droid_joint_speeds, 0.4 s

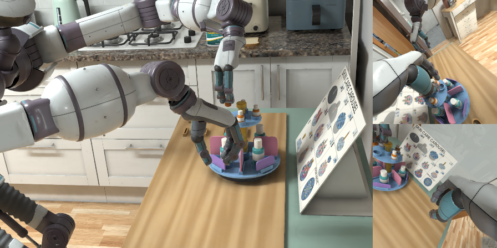R joints 144 60 -103 102 -95 58 -153, 808 -291 214, 0 0 -100, 95 31 0, 24, tips 21 36 154, 34 79 154, 9 80 154. L joints 135 33 -91 80 127 -67 -49, 806 16 245, 2 -6 -100, 2 100 -6, 9, tips 22 -42 153, 34 -71 154, 9 -74 154. Torso joints 328. Base. Camera 963 -1377 821, -18 89 -42, 98 16 -8

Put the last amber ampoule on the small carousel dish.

[-0.01, 0.00, -0.01, 0.00, -0.01, -0.01, 0.00, 0.80, 0.000, 0.000, 0.000, 0.000, 0.000, 0.000, 0.000, 0.000, 0.000, -0.06, 0.02, -0.01, 0.05, -0.04, 0.07, 0.00, 1.00, 0.000, 0.000, 0.000, 0.000, 0.000, 0.000, 0.000, 0.000, 0.000, 0.008, 0.000, 0.000, 0.000]
